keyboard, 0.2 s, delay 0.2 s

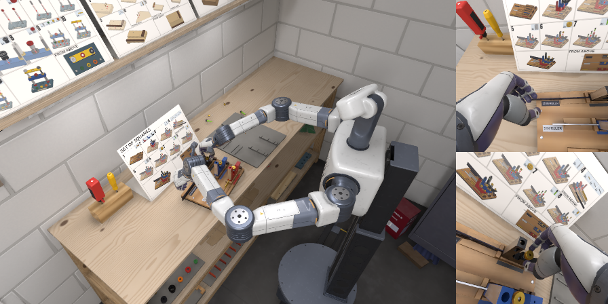R -112 1161 1153, 0 100 0, -84 0 55, 11, tips 15 28 124, 15 65 125, 6 44 71, -10 40 62, -21 39 56. L -184 1105 950, 27 91 32, 96 -24 -11, 18, tips 15 -31 124, 21 -64 125, 4 -63 125, -12 -64 122, -27 -66 110. Base. Camera 1253, 0 70 72, 100 1 0

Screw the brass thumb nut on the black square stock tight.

R> q17 z3 thumb -1 0 0 middle 0 0 2 ring 0 0 1 little 0 0 2
